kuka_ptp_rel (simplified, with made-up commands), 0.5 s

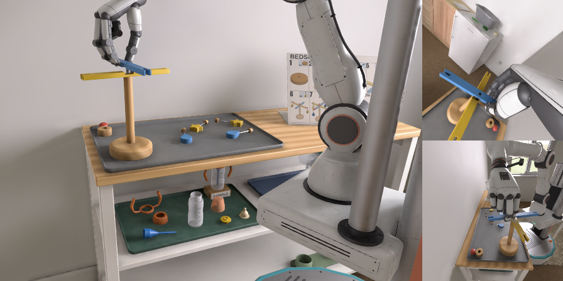R joints -13 19 69 7 92 -96, 648 262 281, -2 1 -100, 21 98 1, 17, tips 21 46 177, 34 84 178, 9 84 178, -14 60 80, -31 59 73. Torso joints 325. Camera -208 819 431, 62 -69 -36, -73 -68 4

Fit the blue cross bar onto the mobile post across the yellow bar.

PTP_REL {A1 0.07, A2 -0.04, A3 1.07, A4 0.60, A5 -0.99, A6 -0.22}
GRIP(2.0)
